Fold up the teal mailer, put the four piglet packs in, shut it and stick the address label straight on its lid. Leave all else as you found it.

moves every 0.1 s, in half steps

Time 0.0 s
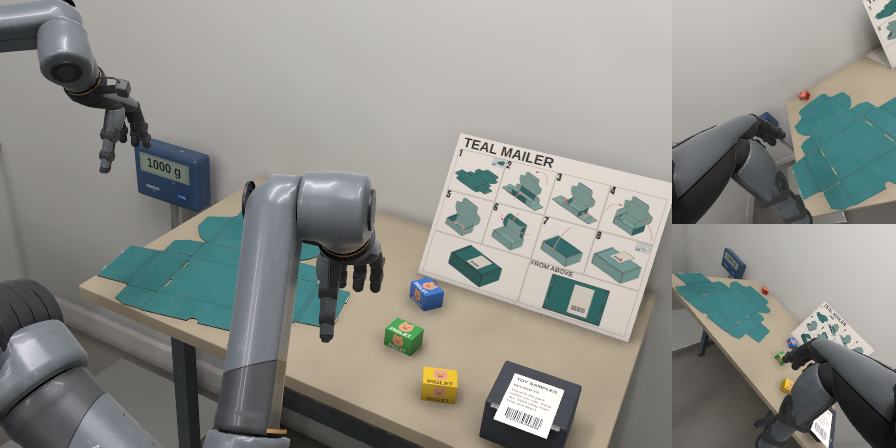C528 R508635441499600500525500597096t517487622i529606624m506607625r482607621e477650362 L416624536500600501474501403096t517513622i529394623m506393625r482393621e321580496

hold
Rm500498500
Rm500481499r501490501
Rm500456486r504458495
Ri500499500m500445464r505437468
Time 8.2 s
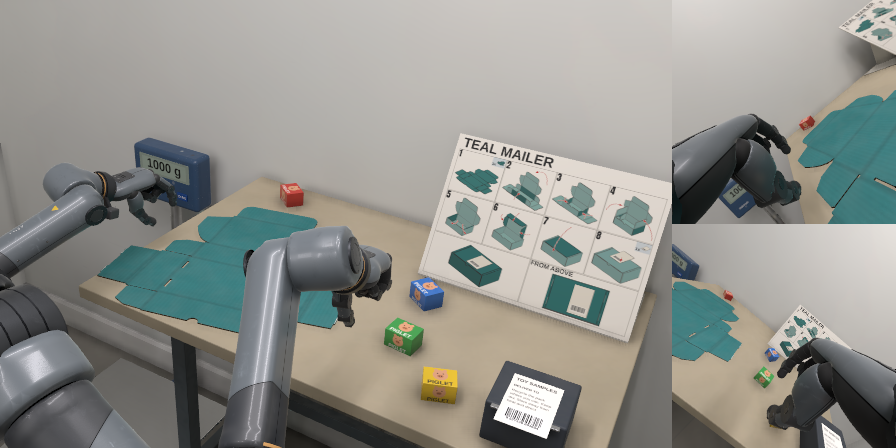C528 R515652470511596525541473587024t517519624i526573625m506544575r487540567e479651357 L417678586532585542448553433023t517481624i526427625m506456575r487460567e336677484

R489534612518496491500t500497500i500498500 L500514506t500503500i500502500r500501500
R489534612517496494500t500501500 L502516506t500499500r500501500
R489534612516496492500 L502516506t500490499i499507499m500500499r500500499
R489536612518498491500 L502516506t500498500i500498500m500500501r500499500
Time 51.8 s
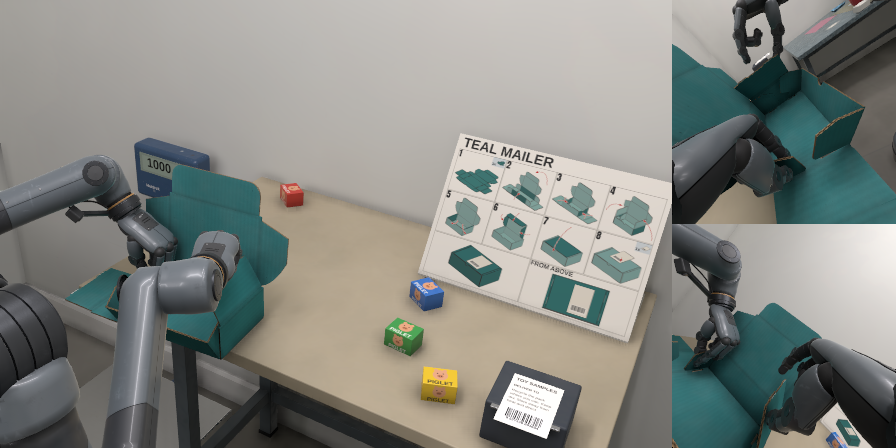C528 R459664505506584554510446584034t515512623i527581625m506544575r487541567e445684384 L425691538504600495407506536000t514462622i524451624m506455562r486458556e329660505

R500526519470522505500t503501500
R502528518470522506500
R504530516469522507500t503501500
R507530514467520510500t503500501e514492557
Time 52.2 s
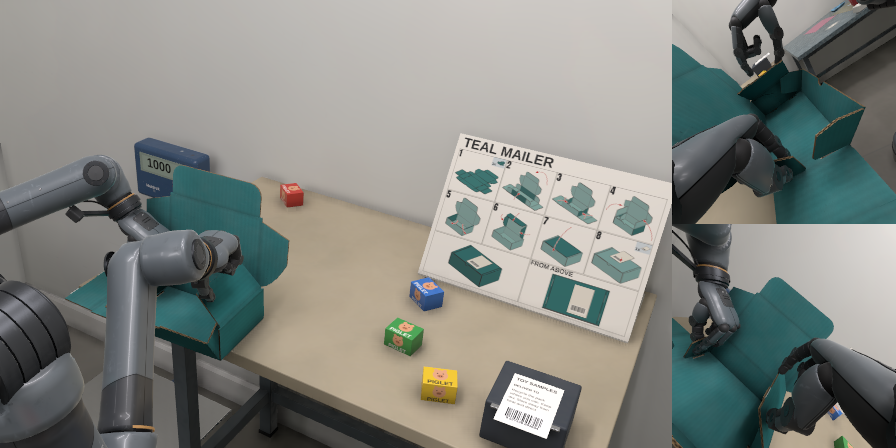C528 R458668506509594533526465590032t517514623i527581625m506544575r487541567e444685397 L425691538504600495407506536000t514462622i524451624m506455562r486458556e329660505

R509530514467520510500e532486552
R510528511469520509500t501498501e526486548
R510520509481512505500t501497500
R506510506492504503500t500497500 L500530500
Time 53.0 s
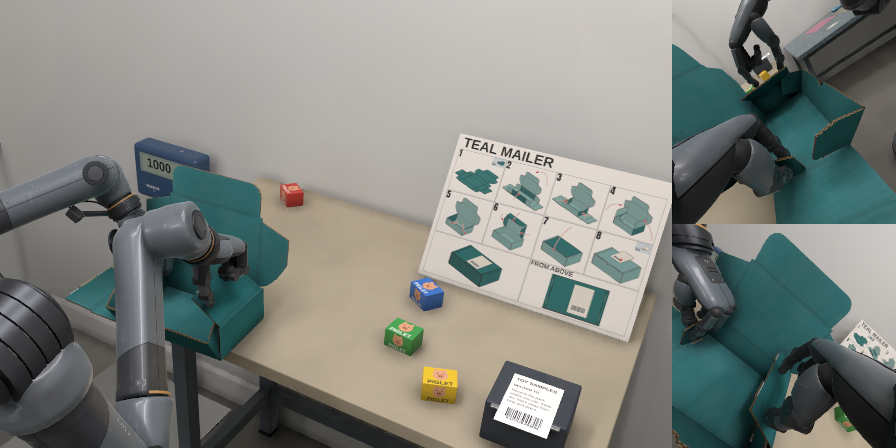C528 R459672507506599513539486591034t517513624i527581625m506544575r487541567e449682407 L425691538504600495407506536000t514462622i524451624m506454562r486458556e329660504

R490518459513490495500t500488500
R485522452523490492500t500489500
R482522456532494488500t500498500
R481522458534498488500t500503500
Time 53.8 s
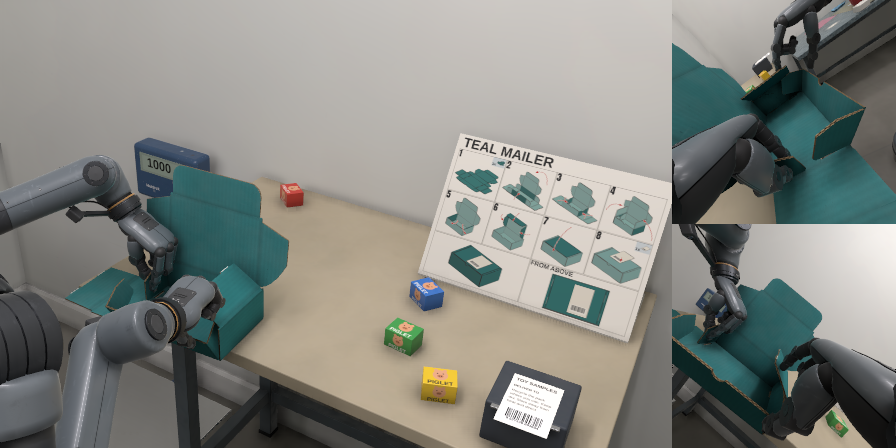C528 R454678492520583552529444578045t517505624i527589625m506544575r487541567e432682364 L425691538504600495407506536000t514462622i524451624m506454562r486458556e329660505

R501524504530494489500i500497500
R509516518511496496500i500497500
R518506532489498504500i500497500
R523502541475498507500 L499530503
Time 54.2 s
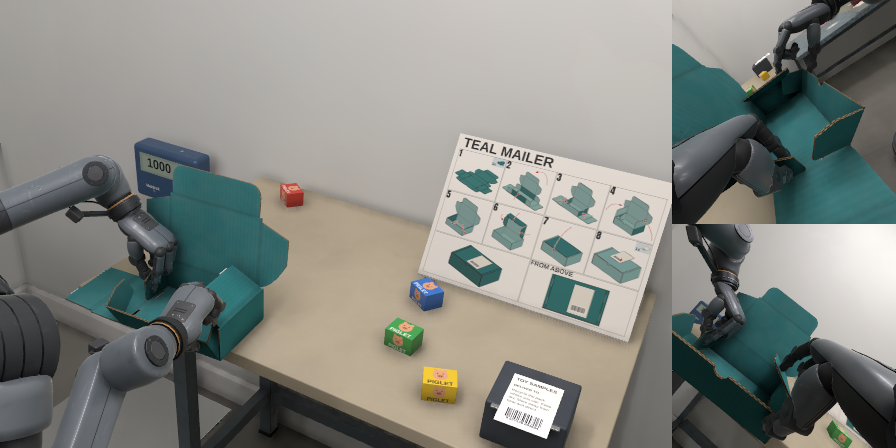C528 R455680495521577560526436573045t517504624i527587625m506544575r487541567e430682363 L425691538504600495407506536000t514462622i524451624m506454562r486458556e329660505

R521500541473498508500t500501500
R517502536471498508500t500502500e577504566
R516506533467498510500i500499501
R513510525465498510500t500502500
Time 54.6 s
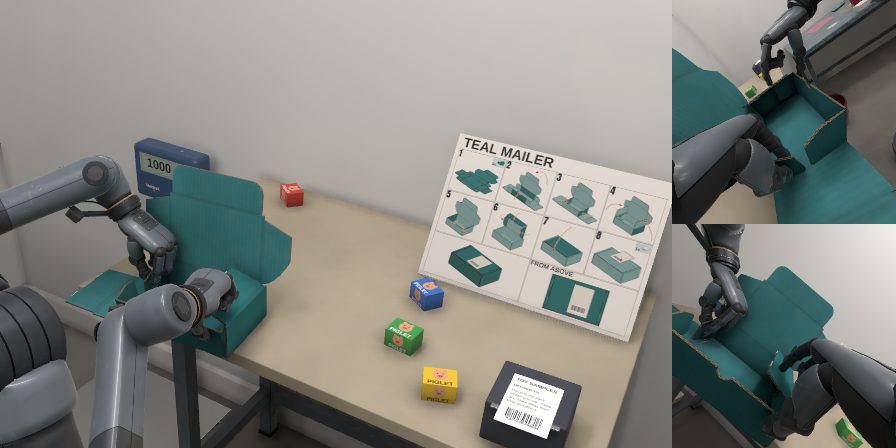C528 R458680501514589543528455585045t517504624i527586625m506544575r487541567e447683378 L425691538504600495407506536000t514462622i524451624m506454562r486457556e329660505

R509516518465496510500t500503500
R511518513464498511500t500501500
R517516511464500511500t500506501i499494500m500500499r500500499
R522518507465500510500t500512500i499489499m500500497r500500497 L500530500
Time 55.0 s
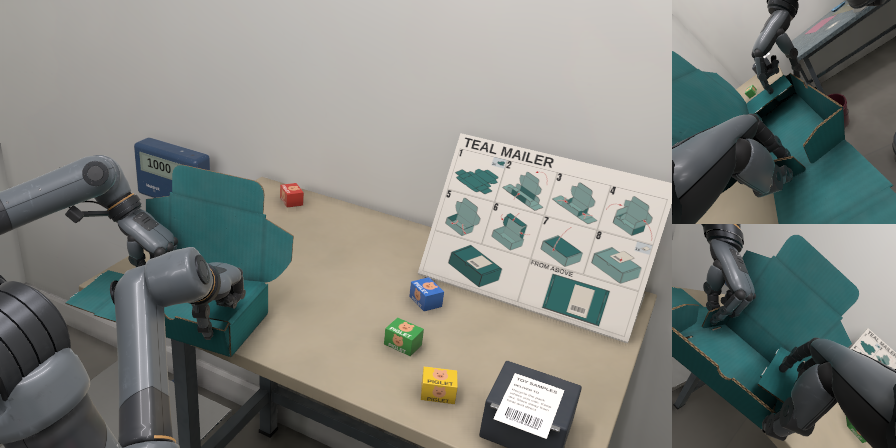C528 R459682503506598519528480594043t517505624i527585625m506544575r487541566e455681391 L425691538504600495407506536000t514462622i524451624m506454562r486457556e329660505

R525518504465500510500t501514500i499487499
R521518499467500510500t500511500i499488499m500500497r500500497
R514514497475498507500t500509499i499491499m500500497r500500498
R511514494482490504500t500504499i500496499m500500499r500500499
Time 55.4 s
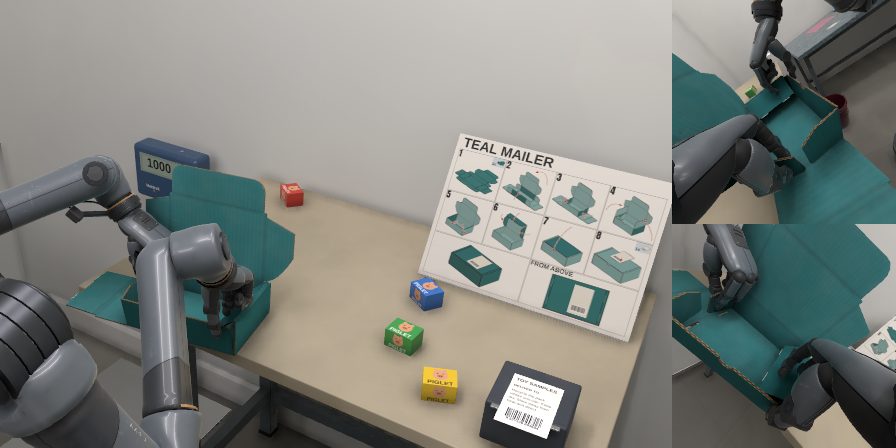C528 R461685501499600498526502596026t518517624i526575625m506544571r487541563e459679400 L425691538504600495407506536000t514462622i524451624m506454562r486457556e328660504

R512512491488480502500t499497499i500503500m500500502r500500502
R513508489492470501500t499491500i501509501m500500504r500500504
R513506489494466500500t499501501i500499501m500500504
R514506497496464501500t500510500i499490500
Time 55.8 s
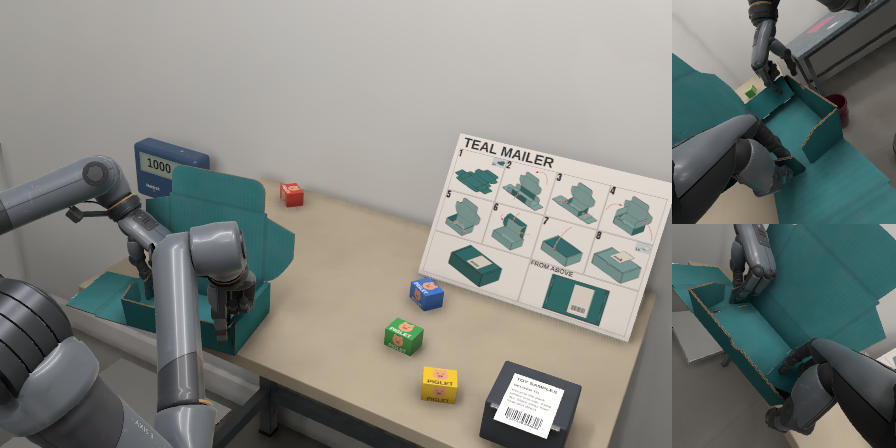C528 R463685499500600492509508599032t517513623i527580625m506544573r487541565e463677400 L425691538504600495407506536000t514462622i524451624m506454562r486457556e329660504

R515508507499464503500t500513500i499488500
R517508513501464502500t500505500i499488500
R517508513500464500500t500499500i499493499
R517508513500464500500t500504499i499492498
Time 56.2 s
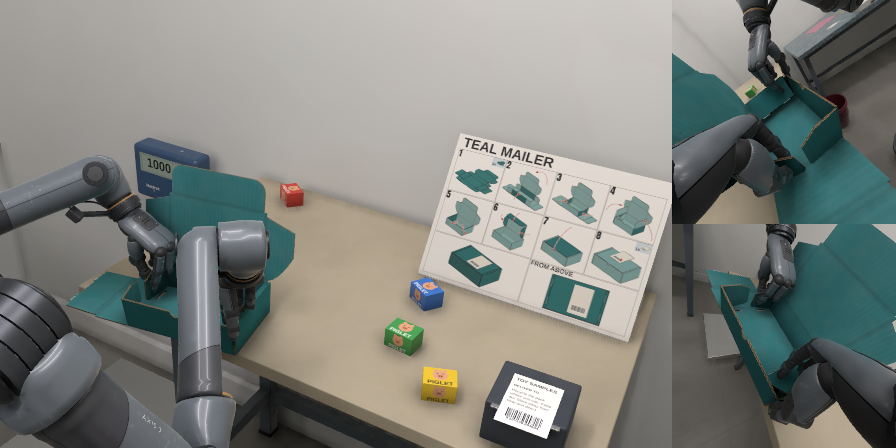C528 R465686500502600492478508597020t517522624i526572626m506544575r487541566e468674401 L425691538504600495407506536000t514462622i524451624m506454562r486457556e329660504

R517508513501464502500t502521495i498477493m500500498r500500498
R516506515503464501500t503534488i497465486m500500497r500500497
R512508517503466501500t504537484i497464482m500500497
R509510520503466501500t507537484i498470484m500500497r500500497
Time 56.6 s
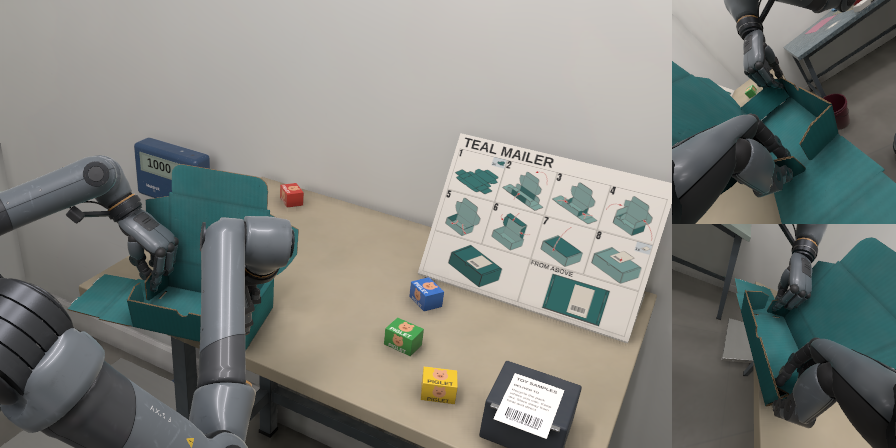C528 R467686502503600494455507589007t513528623i525558622m506544573r487541564e472670404 L425691538504600495407506536000t514462622i524451624m506454562r486457556e329660504

R506510523503464501500t510537483i498476487m500500497r500500497 L496528501
R503510526501462502500t510536484i498480489m500500497 L496530501
R499510526501464504500t509536483i499483491m500500497r500500497
R495512521501476504500
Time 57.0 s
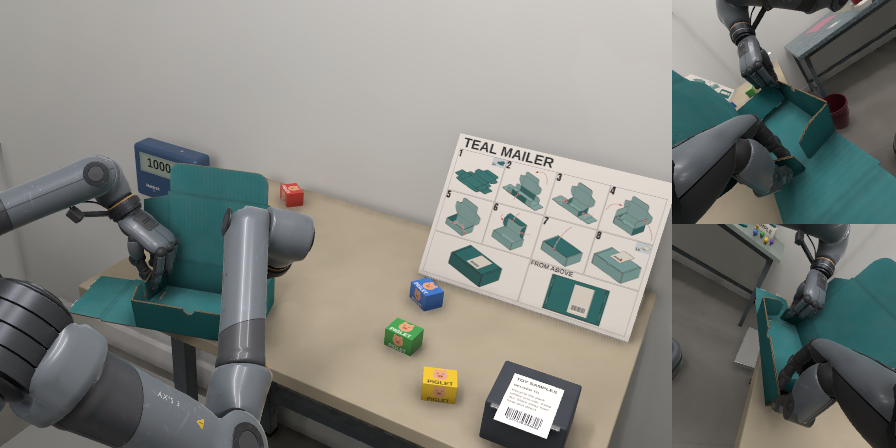C528 R469686505503600496430505572002t515530623i524551620m506544568r487541560e475666410 L425691538504600495407506535000t514462622i524451624m506454562r486457556e328660505

Rt507536484i499484492m500500497r500501497 L497528499
R492512513t505534486i498482490m500500497
Rt505531488i499485492m500500497r500501498
Rt504528489i499488493m500501498r500501499
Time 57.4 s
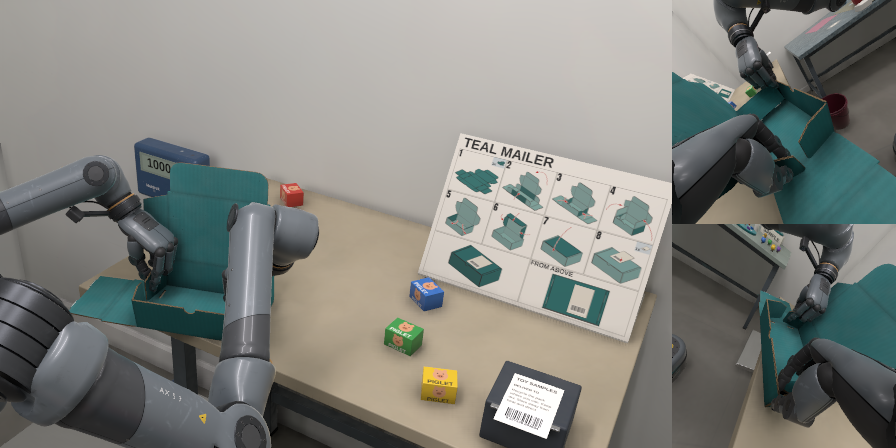C528 R469686506503600497428504569002t516528623i524550620m506544565r487542557e475665411 L425691538504600495406506535000t514462622i524451624m506454562r486457556e328660505

Rt503521494i500492496
R495512510503498503500t501508499i500497499m500500501 L499532498
R500512511506498506500t500501500i500501500r500499501
R503512509507500508500t500501500i500503501 L497534499
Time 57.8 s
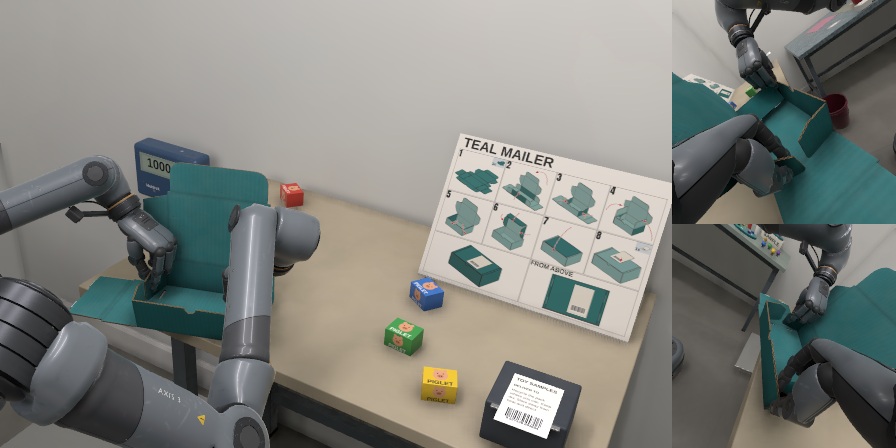C528 R469686506501600499427502568005t515525624i524548619m506545565r487542557e475666410 L424691538504600495406506535000t514462622i524451624m506454562r486457556e328660504

R507510508507500508500t500501499i500504501 L499534498
R511508507506498506500t501501499i501505502
R511504507505498507500t501497499i501511503m500499502r500500501
R511502507505498507500t501492500i502523505m500499505r500499505
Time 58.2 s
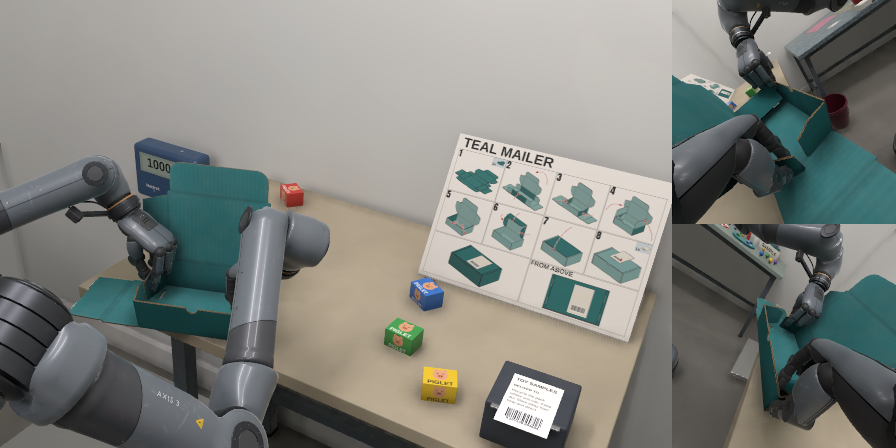C528 R470685506496600503426494567010t516523623i524555621m506544566r487541558e475666409 L424691538504600495406506535000t514462622i524451624m506454562r486457556e328660504

R513500506504496505500t501487500i503534504m500500506r500499505 L499534498
R513500508505494507500t501490500i503534501m500500506r500499506
R514498510506494506500t500495500i502527499m500500505r500500504
R512498509506492506500t500499500r500500503
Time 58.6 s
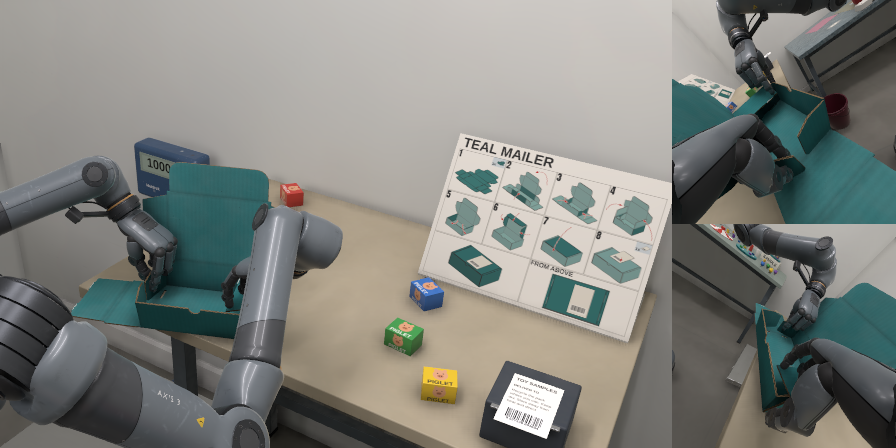C528 R472684507491599507423489563040t517512623i528594623m506544574r487540565e475666410 L424691538505600495406506535000t514462622i524451624m506454562r486457556e328660504

R512498509505492509500r500500502
R514500514505488509500i500499500
R513502519505486507500i499493501
R513500523503486508500i499490501
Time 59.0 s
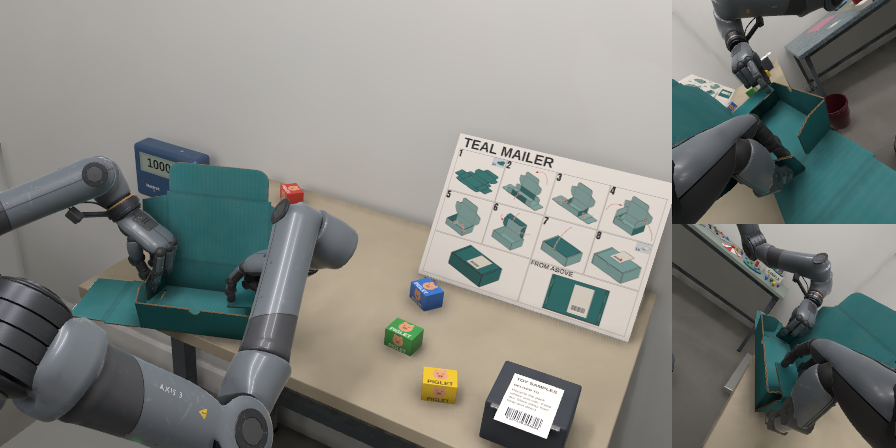C528 R474683510485598510418481554040t517512623i528593624m506544575r487540567e476664413 L425691538505600495406506535000t514462622i524451624m506454562r486457556e328660504

R514502527503488508500i499489501
R514504533502492506500i499491501
R512506538502494506500i499492501
R509506542504496505500i499493501
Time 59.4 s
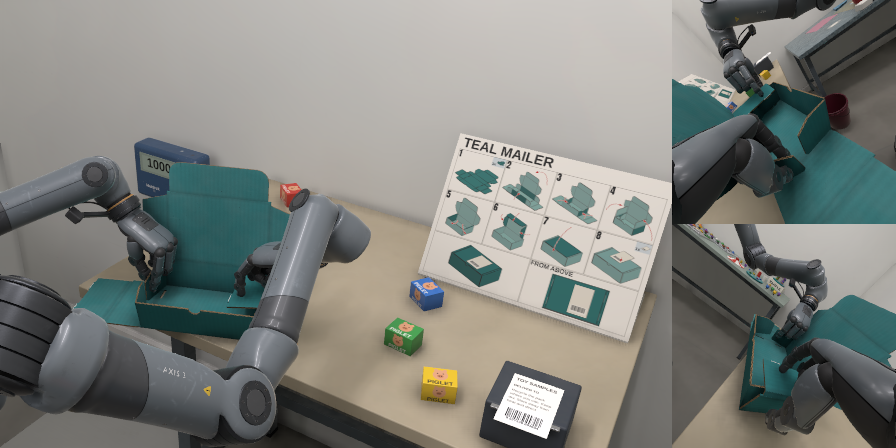C528 R475682515480597511416477549035t517512623i527584625m506544575r487540567e476660421 L425691538505600495406506535000t514462622i524451624m506454562r486457556e328660504

R510506539503498503500
R508506527501498502500i500496500
hold
hold
Ri500499500
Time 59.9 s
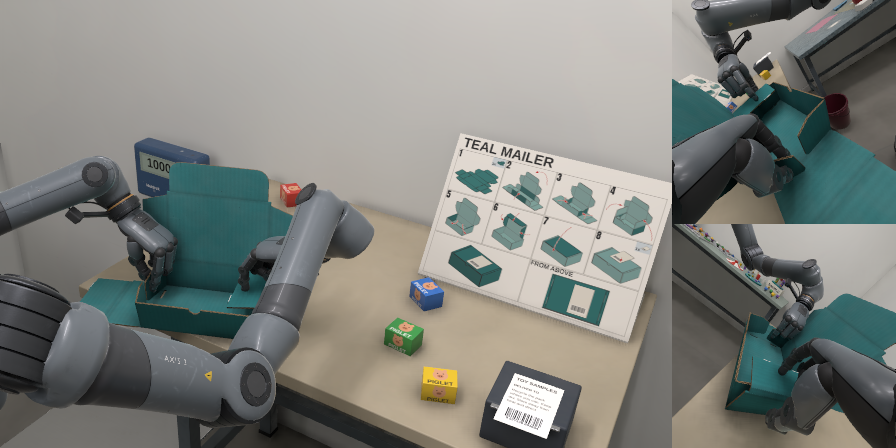C528 R475682520477597512415474547033t517512623i526579625m506544575r487540567e476657426 L425691538505600495406506535000t514462622i524451624m506454562r486457556e328660504

R504508505499500498500t500502500i500496500 L499532498
R499512509493494488500t500505500i499494500 L499530498
R496516512487488477500i499495500 L499528498
R494520513487490477500t500504500i499495500
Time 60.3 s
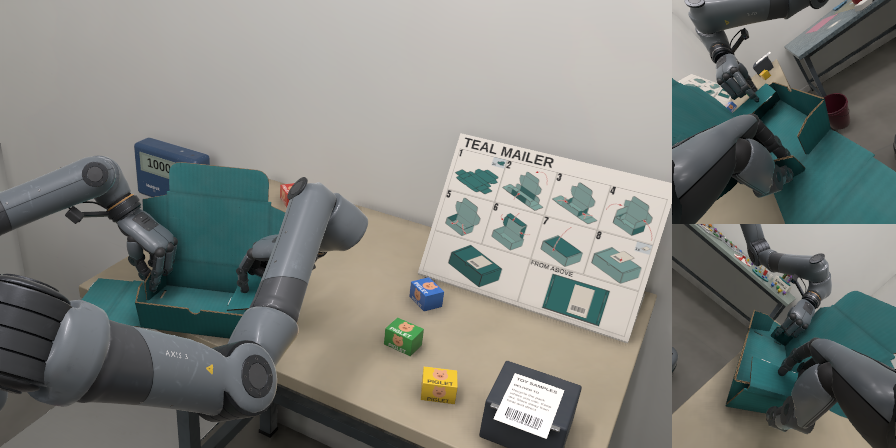C528 R475682521483598509413480544029t517515623i526578625m506544575r487540567e476655429 L424691538504600495406506535000t514462622i524451624m506454562r486457556e328660504

R497524510489494481500t500504500i499494499 L502526499
R501526508490498484500 L501516502
R501518508493498488500t500503500i500499500 L499506503493500505500
R501514504497500492500t500503500i500501500 L501504502
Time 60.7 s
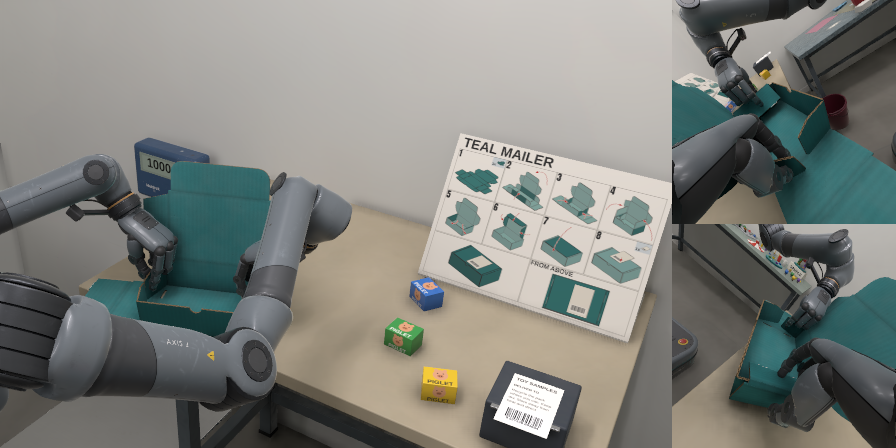C528 R474686522497600501409496541023t517520623i526574625m506544575r487540567e476653431 L424691539503600494406505534000t514462622i524451624m506454562r486457556e328660505

R503508501498500494500t500503500
R504504501t500503500
R505504502499500498500t500504500 L499512498
R505506502499500498500
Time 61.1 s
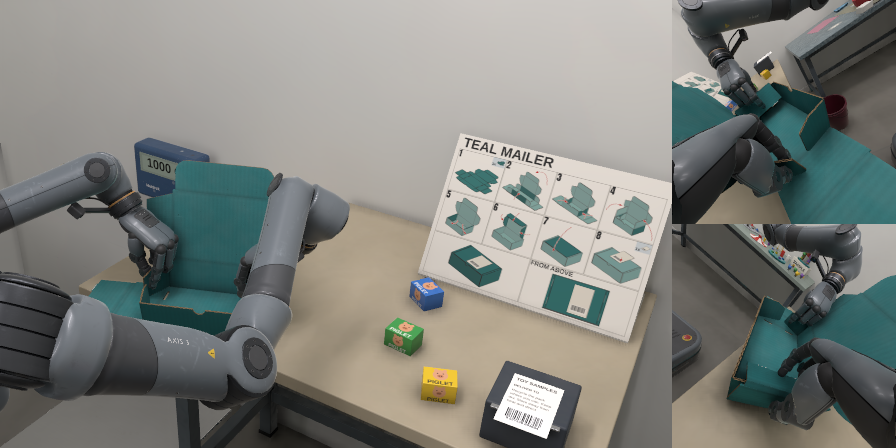C528 R475687522499600500409499541021t517522623i526576625m506544575r487540567e476653432 L424690539503600493406505534000t513462622i524452624m506455563r486457556e329659505

Rt500504500
R503504501t500505499i499493499
R502506499m500500499r500500499
R504506499501500502500i499493499m500500498r500500498
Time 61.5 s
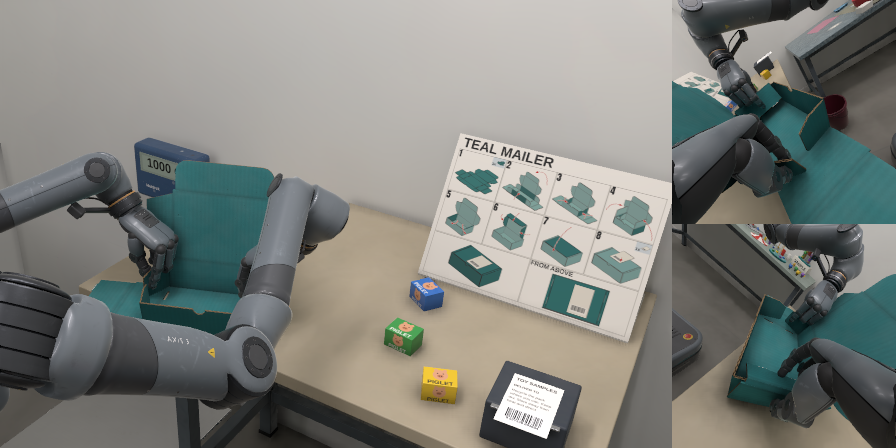C528 R475688522500600500409500541017t517526623i526574624m506544574r487540566e476653432 L424690539503600493406505534000t513462622i524452624m506455563r486457556e329659505

R504506499501500504500t501506499i500494499m500500498
R504506499501502504500t501507498i499493499m500500498r500501498
R504506501501502504500t501508498m500500498r500501498
R504506499t501509498i499493499
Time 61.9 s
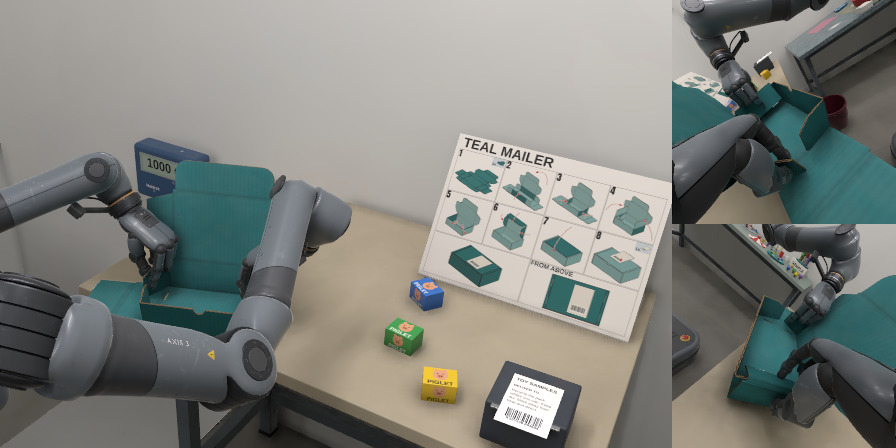C528 R475688522498600501409497542014t517527623i526571624m506545572r487541564e476653431 L424690539503600493406505534000t513462622i524452624m506455563r486457556e329659505

Rt501509498i499492499m500499499r500500499
Rt501510498i499491498m500499499r500500499
R501506502499500503500t501512498i499490498
Rt502513497i499489497m500500499r500500499
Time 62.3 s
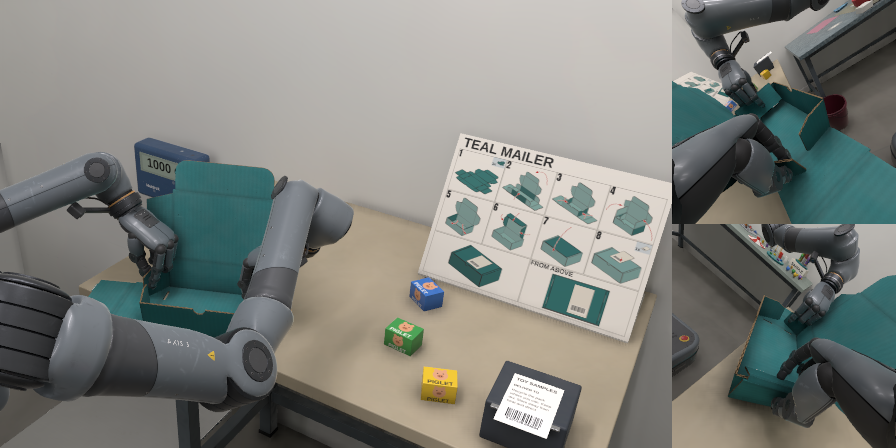C528 R475688522497600501409497542011t516529623i526569624m506544570r487541563e476653431 L424690539503600493406505534000t513462622i524452624m506455563r486457556e329659505

R500506500501500502500t502514497i499488497
R500506500t502515496i499487497m500500499r500500499
R500506500501500502500t502516496i499486497
Rt503516495i499485496m500500499r500500499
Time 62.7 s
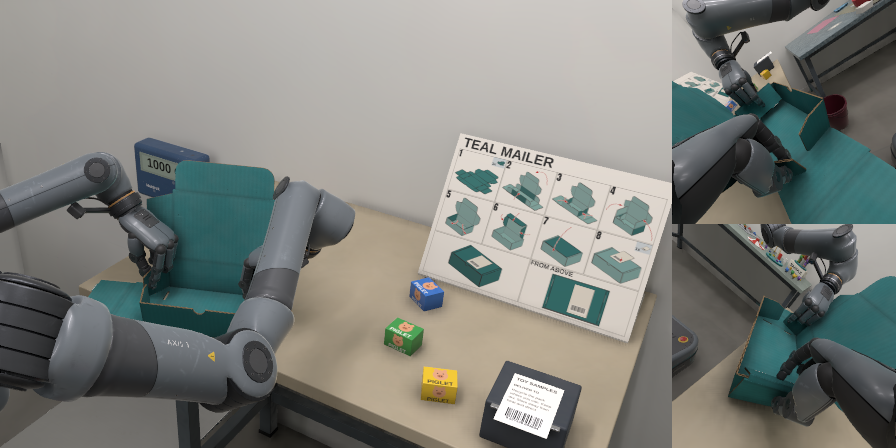C528 R476688522496600502409496542010t516530623i525568624m506544569r487541562e476654431 L424690539503600493406505534000t513462622i524452624m506455563r486457556e329659505

R499506503501498504500t503517495i499485495
Rt503518495i499484495m500500499 Lt510465482
Rt503519494i499483494r500500499
hold
Rt503521493i499481494m500500499
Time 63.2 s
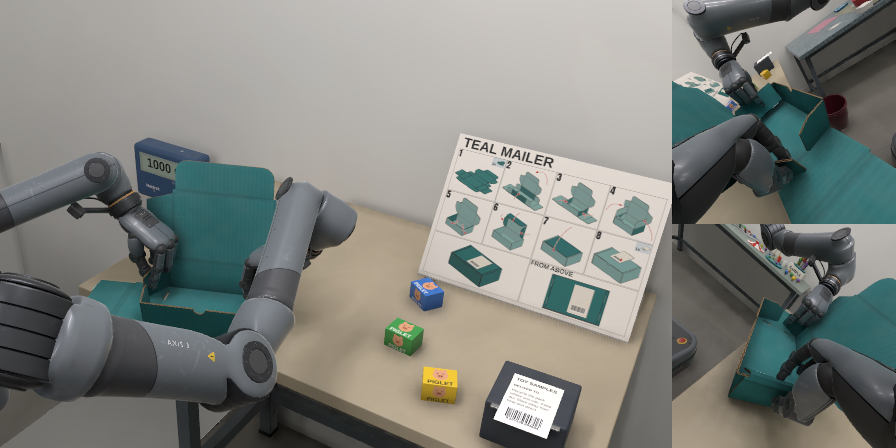C528 R476688522494600503409494541009t516530623i525567624m506544568r487541560e476653431 L424690539503600493406505534000t514462622i524452624m506455563r486457556e329659505

hold
Rt503523492i498480493r500501499
Rt503524491i498479492m500500499
R499508503
R499510503497500499500t504526490i498478491 L497514499
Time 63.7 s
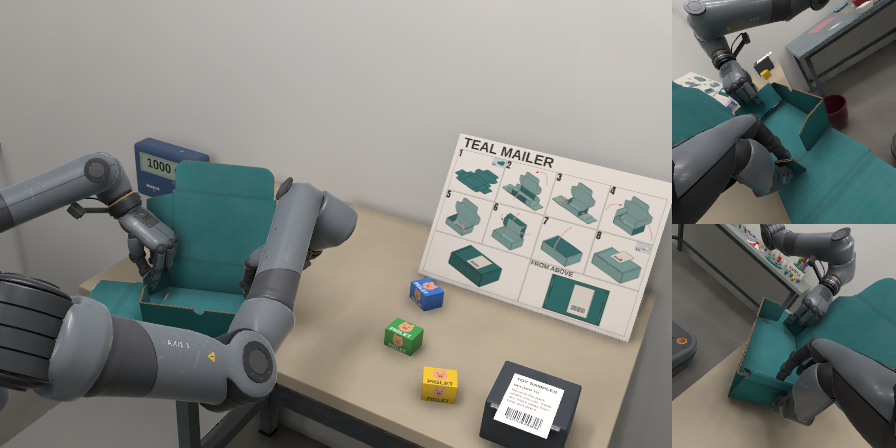C528 R476688522494600502409494541008t516531623i525567624m506544567r487542559e476653431 L424690539503600493406505534000t514462622i524452624m506455563r486457556e329659505

Ri498477491r500500499 L497516499
R497512503499500498500t504527489i498476490m500500499
R497514503499500496500 L499518498
R497516503t505529488i498474489
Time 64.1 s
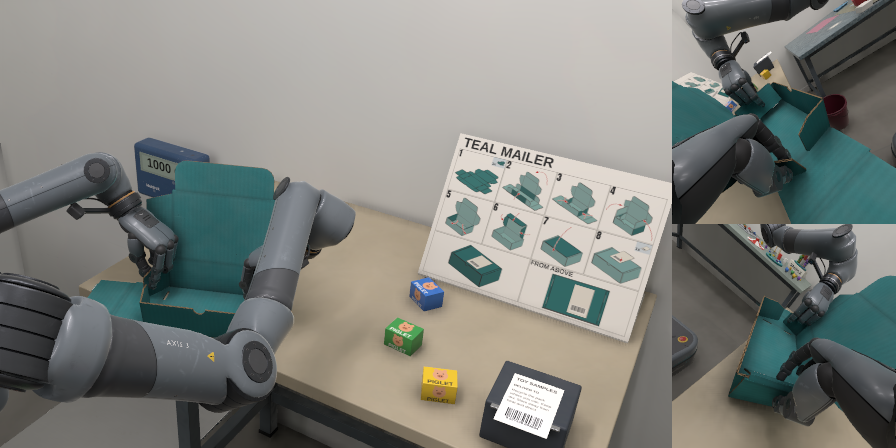C528 R476688522496600502409496542008t516531623i525566624m506544566r487542558e476653431 L424690539503600494406505535000t514462622i524452624m506455563r486457556e329659505

hold
R499516503497498499500t506531487i498473488m500501499r500500499
hold
Rt506532486i498471487
Rt506533485i498470486m500500499r500501499
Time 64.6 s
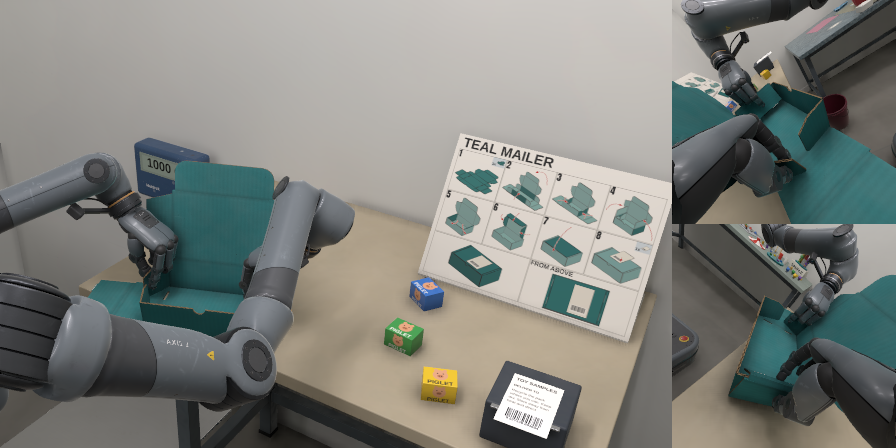C528 R476688522497600502409496541008t516531623i525566624m506545565r487542558e476653431 L424690539503600494406505534000t514462622i524452624m506455563r486457556e329659505

R499514503498500501500t506534484
R499512503499500503500t506535484i497469485
hold
R499510503
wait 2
